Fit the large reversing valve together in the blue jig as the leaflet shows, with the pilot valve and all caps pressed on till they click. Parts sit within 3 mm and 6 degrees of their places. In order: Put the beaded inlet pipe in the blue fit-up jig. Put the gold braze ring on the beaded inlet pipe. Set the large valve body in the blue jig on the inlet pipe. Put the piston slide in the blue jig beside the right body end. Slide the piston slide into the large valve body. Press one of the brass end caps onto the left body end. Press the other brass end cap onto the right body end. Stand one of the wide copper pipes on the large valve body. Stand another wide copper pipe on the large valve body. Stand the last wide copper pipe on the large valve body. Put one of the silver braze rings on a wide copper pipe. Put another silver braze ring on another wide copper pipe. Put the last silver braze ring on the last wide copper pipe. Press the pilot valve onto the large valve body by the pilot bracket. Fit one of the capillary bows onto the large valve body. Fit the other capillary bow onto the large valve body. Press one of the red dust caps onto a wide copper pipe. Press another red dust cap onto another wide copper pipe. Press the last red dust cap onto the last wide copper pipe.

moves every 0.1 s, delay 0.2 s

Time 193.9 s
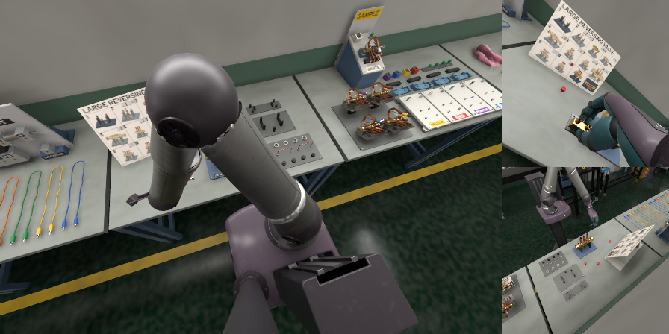C562 R439663320500599512469489594013t516533624i524561625m507561625r490543556l478542551e492537289

R562500535
R559502540501501500500
R555504544
R549507547
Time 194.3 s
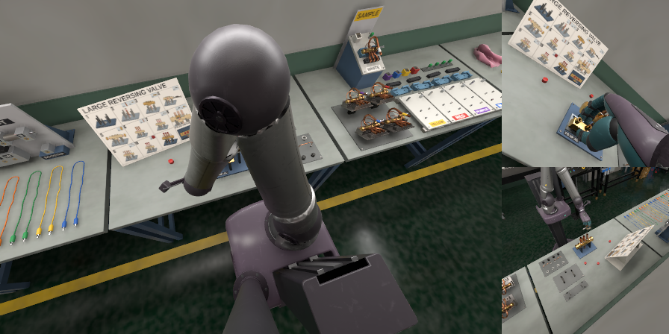C562 R460661331500599512469488594013t516533624i524561625m507561625r490543556l478542551e504531290

R542510546501500500500
R529516533
R517519519
R506515506
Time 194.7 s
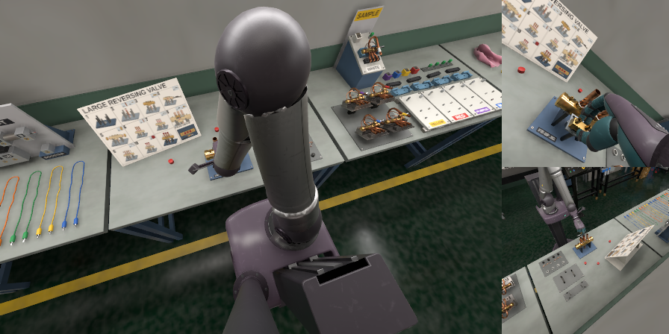C562 R477663346500599513470488595013t516533624i524561625m507561625r490543556l478542551e508531297

R502508501
R501501500
hold
hold
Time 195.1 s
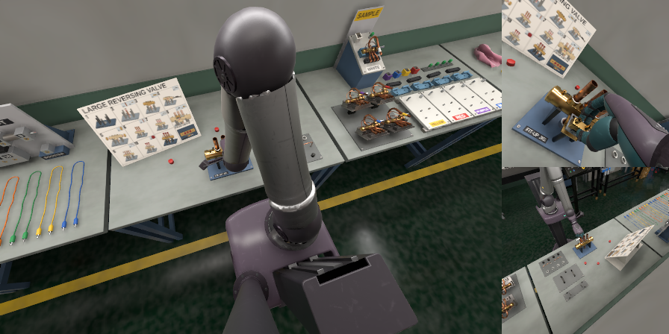C562 R481669351500599513469487594013t516533624i524561625m507561625r490543556l478542551e506535306

hold
hold
R501502499501500501500
R501505499502499501500
R502507499
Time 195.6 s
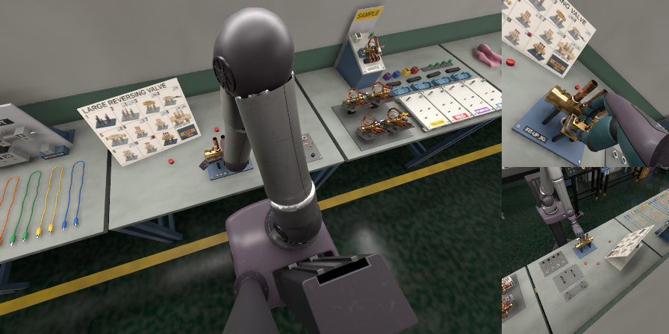C562 R481669351500599513470487594013t516533624i524561625m507561625r490543556l478542551e506535306

R502506500
R501505499
R501505499
R501504499
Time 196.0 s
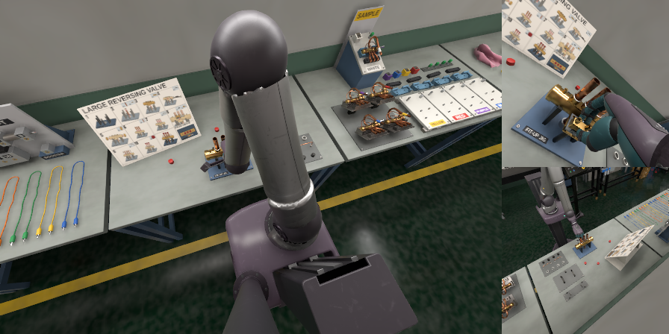C562 R481671351499599515469485594013t516533624i524561625m507561625r490543556l478542551e504537309

hold
hold
Rt501519494i498491497
hold
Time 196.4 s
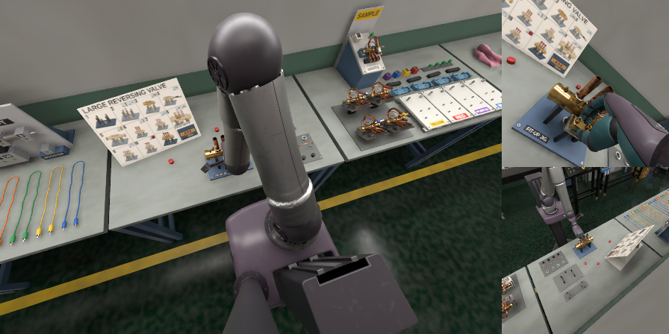C562 R481672351499599515469485594013t516534624i524561625m507561625r490543556l478542551e503538311

R501501499t500514495i499493497m499492496
Rt500505499i500498500m500497499
Rt500499500i500501500m500501500
Rt500497500i500503500m500503500
hold
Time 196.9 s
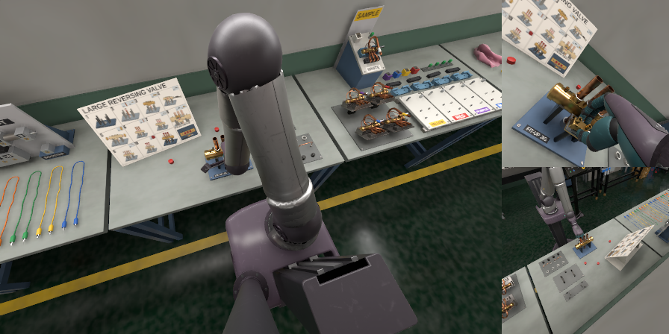C562 R481672351499599515469485594014t515533624i524562626m507562625r490543556l478542551e503539311

hold
hold
hold
R502492498
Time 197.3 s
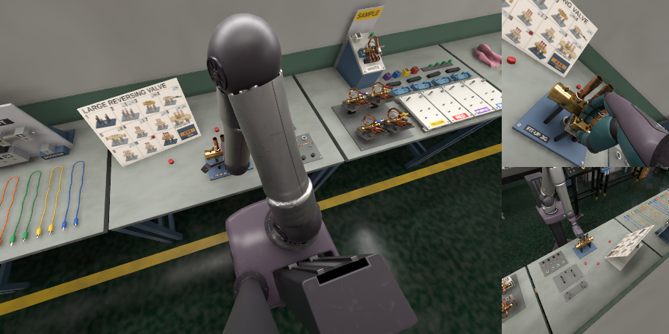C562 R481673351499599515469485594019t515531624i524565625m507564625r490543556l478542551e503539311

R503484496500500501500
R505474492
R510469490t500499500r500499501l500499501
R524474496r500499502
R540484504r500498506l501498505
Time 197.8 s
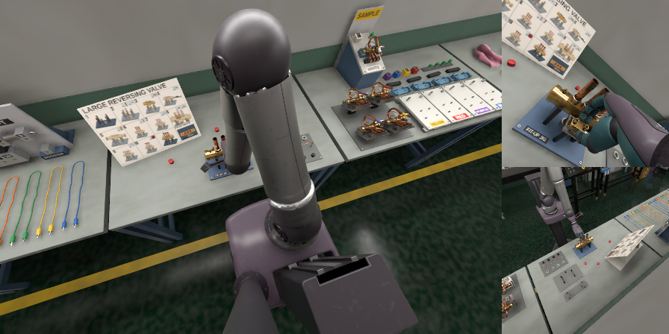C562 R481669350498599515469485594020t515530624i524565625m507565625r490543556l478542551e506535306

R550493512r500499504l501498504
R550498513i500499500m499500500r500499503l500500504
R541499511r500500502l500499504
R530500507
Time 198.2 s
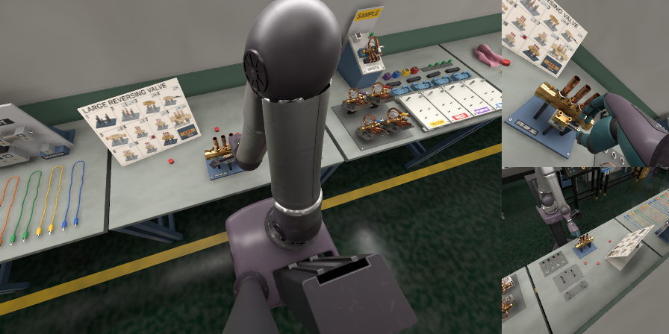C562 R492662351498599515469485594020t515530624i524565625m507565625r490541561l479540555e517530300

R517500504r500500502
Rr500500502l501500502
Rr500500502
Rr500500502
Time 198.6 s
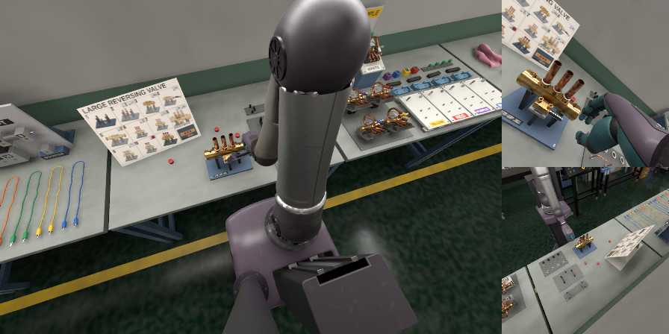C562 R503662354498599515469485594020t515530624i524564625m506565625r490541563l478539558e523530301

hold
Ri500501500
Rt499495501i499507501m500496498r500500501
Rt499483503i497520503m499485486
Rt500469501i495532501m499478466
Rt500465498i495532498m500483459
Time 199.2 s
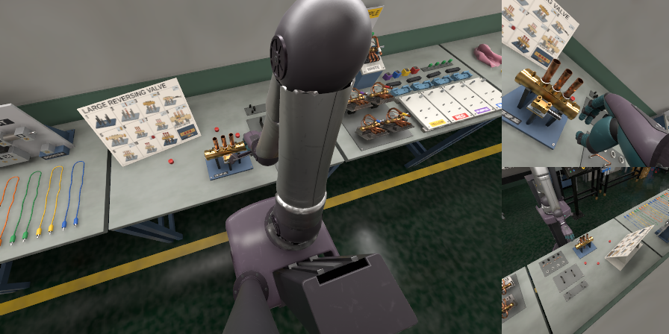C562 R503662354498599515469485594021t515529624i524566626m506564625r490541565l479539560e523530302

Rt501474496i494522495m501495469
Rm501500484
Rm501499494
Rm500500495
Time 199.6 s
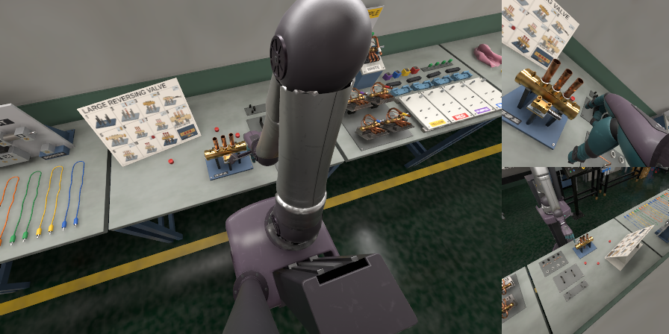C562 R503662354498599515469485594064t515493624i518602625m506542583r490541566l479539560e523530301

Rt500499500
hold
hold
hold
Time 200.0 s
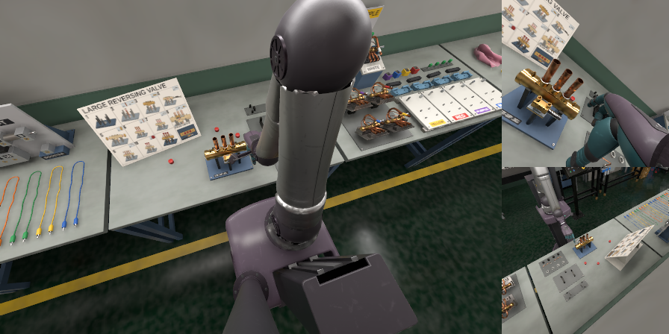C562 R503662354498599515469485594072t515488623i516606623m506543575r490541566l479539560e523530301

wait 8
R506498508503500501500t500503501i500494502
R512497517507500503500t500512501i500481497
R519496526511499505500
R522495529513498506500t500512500i500486491
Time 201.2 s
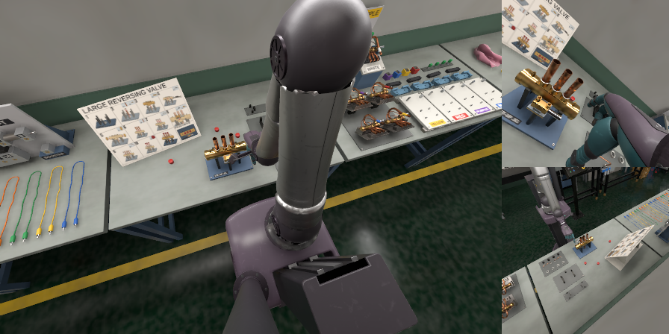C562 R503662355498599516469484594071t515488623i516605624m506543574r490541566l479539560e523530302

R525496528514498507500t500509496i501488485
R527497525515498507500t500511490i501489488
R529498521515498507500t501512483i501490492
R530499518515498507500t501510485i501491498
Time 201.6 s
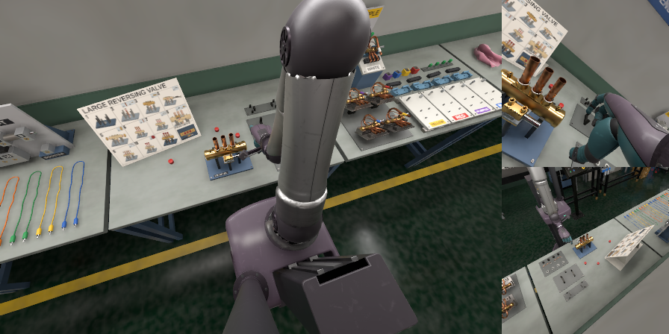C562 R510660365492595529469470590044t515503624i516582615m506543574r490541566l479539560e527533311

R531500514515498507500t500510491i501488500e524526539
R532502510515498507500t500510497i501490500
R533507507515498507500t501512500i501495500
R534512503515498507500t501509500i500497500
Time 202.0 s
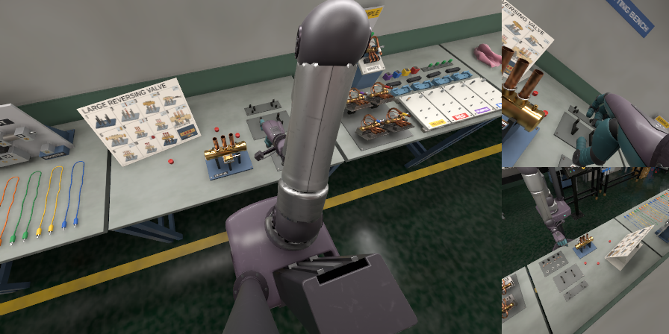C562 R519659372483588545470452583024t517517607i517568608m506543574r490541566l479539560e535540324

R535521500514498507500t501506500
R535528497514498507500t500499500
R532534493513498507500t500499499i501495498m500500499r500500499l500500498
R529538490511499506500t500502500i500499500m500501500r500499500l500500499e552571525
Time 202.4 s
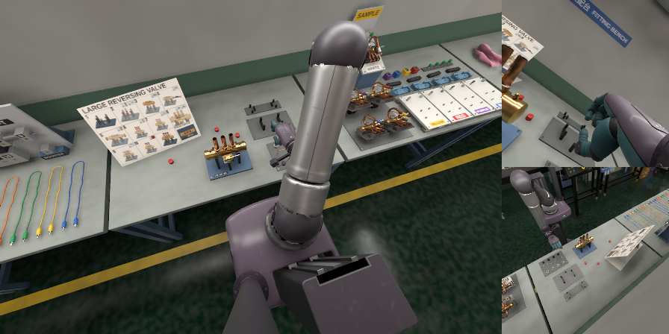C562 R530662375475577558472437572009t517529607i518562608m506543574r490541566l479539560e546554338

R526541488509499505500t500504500e558567511
R523542487508499504500t500502500i500499500m500500501e564563497
R521543489508499504500t500502500i500501500l500500501e564560487
R517542492507499503500e558556480
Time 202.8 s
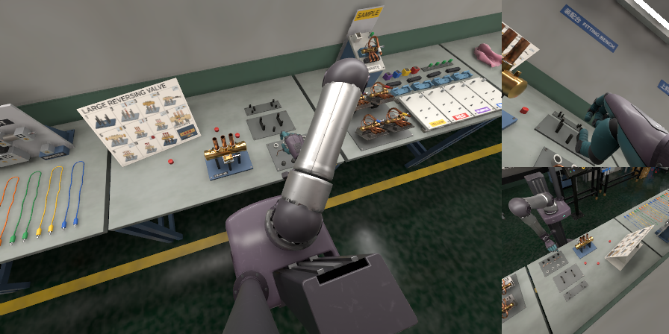C562 R540675373469567568476426563007t517531606i518561608m506544574r490540566l479539559e564578348

R510535500505499503500e545545479
R502526507e530530483
R498515508e515517490
R498507505500500500500
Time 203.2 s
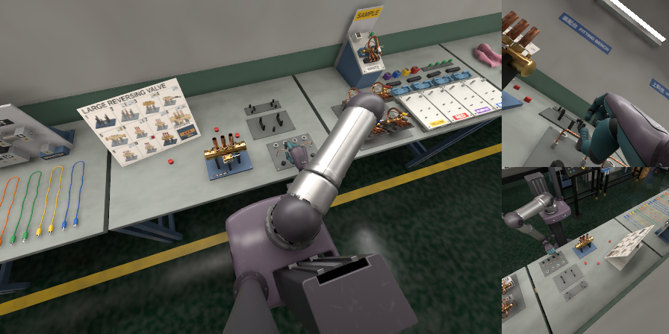C562 R546689371465559573479420556005t517532607i518562608m506543574r490540566l479539560e584598343

hold
hold
hold
hold
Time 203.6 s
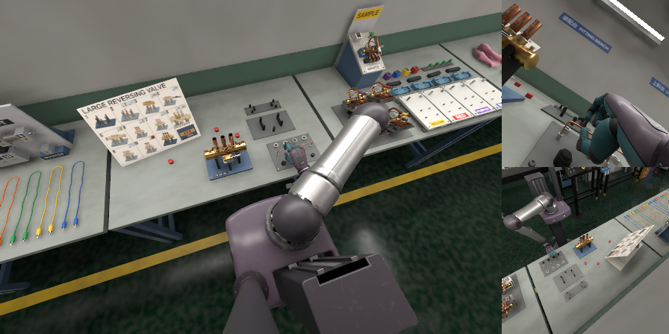C562 R546693373464558573480419555005t517532607i518562608m506543574r490540566l479539560e588602341

hold
R498499498
hold
hold
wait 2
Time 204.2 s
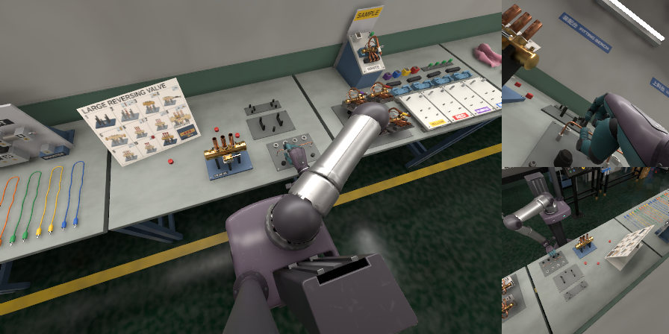C562 R545693373464558573479419555005t517532607i518562608m506543574r490540566l479539560e588602341

R498502503499500499500
R495505507497500498500
R494507511
R494507511498500499500
R497505507
R498502503
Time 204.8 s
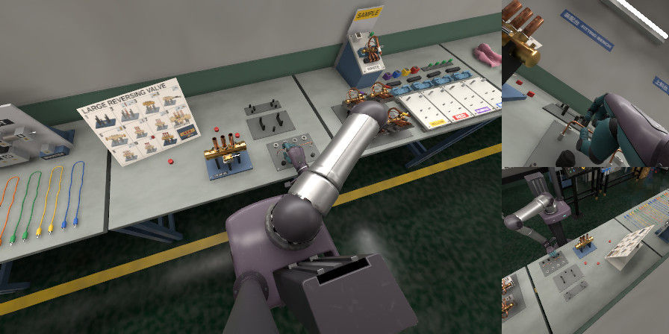C562 R544694375465561571478421557005t517532607i518562608m506543574r490540566l479539560e586601342

hold
hold
hold
Rt500504500i500495500
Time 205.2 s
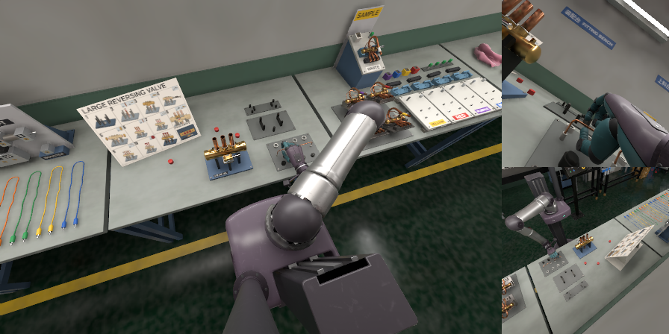C562 R543696377465561571478421557005t517532607i518562608m506543574r490540566l479539560e585602343

hold
Rt500504500i500495500
Ri501495500
Ri501495500
Rt500497500i501495500
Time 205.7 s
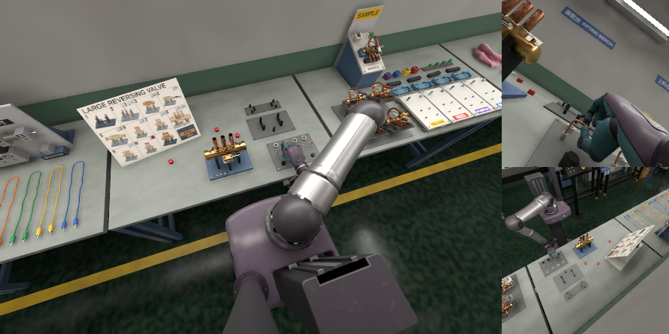C562 R543696377465561571478421557000t517536607i518557608m506543574r490540566l479539560e585602343

Rt500500499i500498499l500500499
Rt501503498i501496497m500500497r500500498l501500498
Rt501505498r500500497l501500497
Ri501496498m500500497r500500497
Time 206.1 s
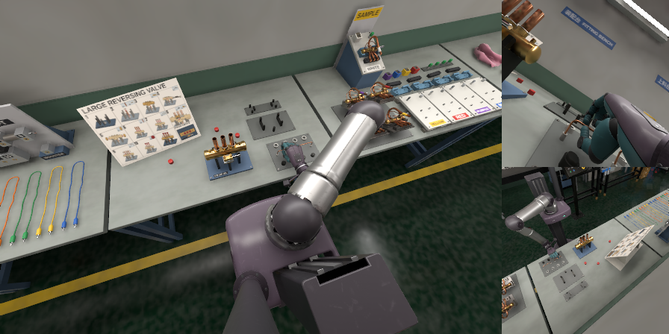C562 R543695377465561571478421557000t517536606i519553608m506543574r490540566l478539559e585602343

Ri500497499m500500497r500500497l501500497
Rm500500497r500500497
Rm500500497r500500497l500500498
Rm500500497r500501498l500501498
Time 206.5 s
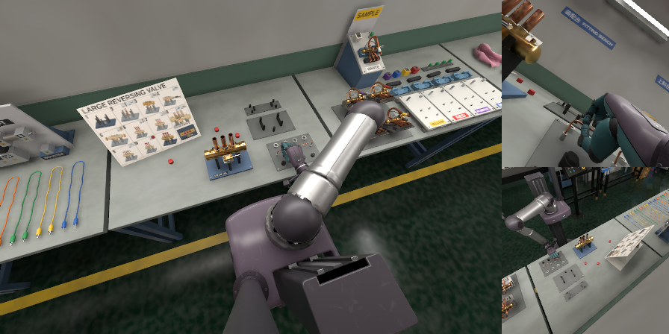C562 R543695377465561571478421557000t518538606i520552607m506543570r490540562l479539556e585602343

R500496499i501496498
R500490499m500501498r499501499l500501499
R500483500t500503499m500501498r499501499l500501499
R499480500t500504499i500496498m500501498r500501498
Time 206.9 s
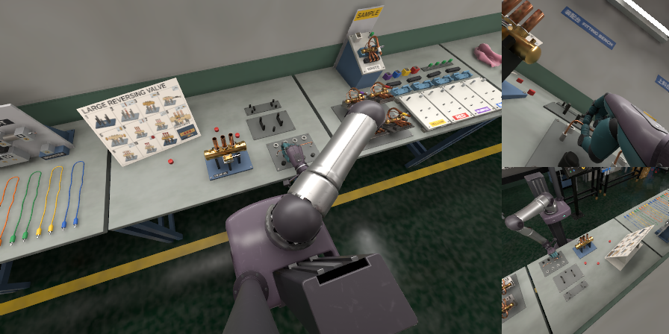C562 R543695377465561571478421557000t518538605i520551607m506543567r491540560l479540554e585602342

R499483500m500501498r500501498l500501498
R499489499
hold
Rt500504498i501495497m500500499r500501499
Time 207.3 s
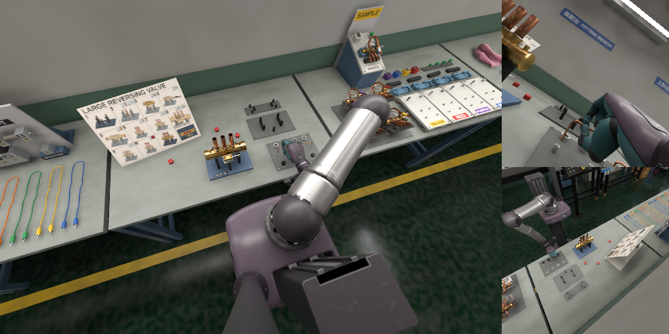C562 R543689377465561571478421557000t518538606i519551608m506545564r490541558l478541552e585596342

hold
hold
R492495497500497500500r499501499
R483489494500494500500
R470481491500489500500
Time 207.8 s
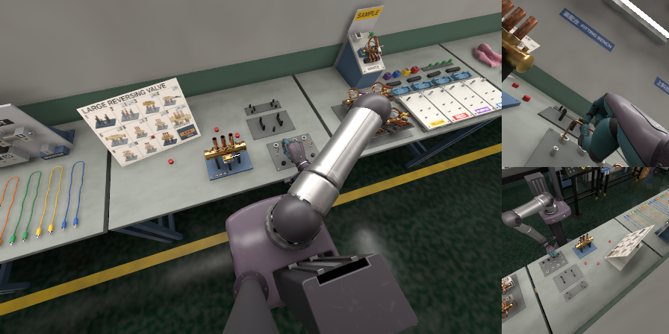C562 R543689377465561571478421557000t518538606i519551608m506545563r490542557l478541551e585595342

R461474488500485501500
R452470486500482501500
R449467484500480501500
R447467484500480501500
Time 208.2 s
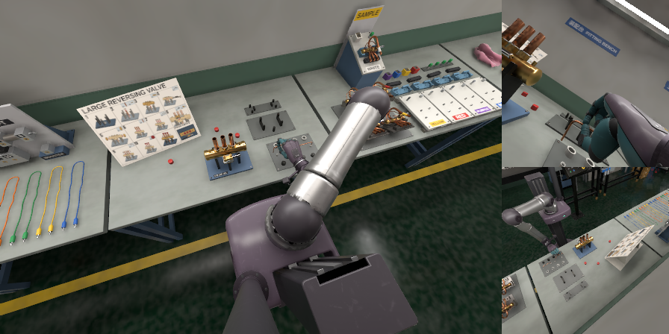C562 R535683375458561567472421555000t518538606i519551608m506545563r489543556l478541551e580589343

R447466484500479501500
R447467484500479501500
R447467484500479501500
R447467484500480501500
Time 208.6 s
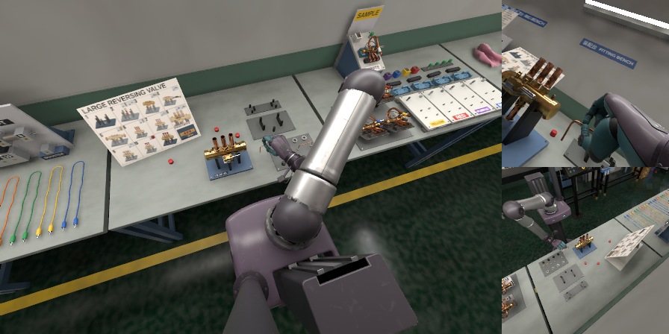C562 R517672369443561555461421547000t518538606i519551608m506545563r489543556l478541551e571578345

R447467485500480501500
R448469485500481501500
R453475486501482501500
R466490489501487501500
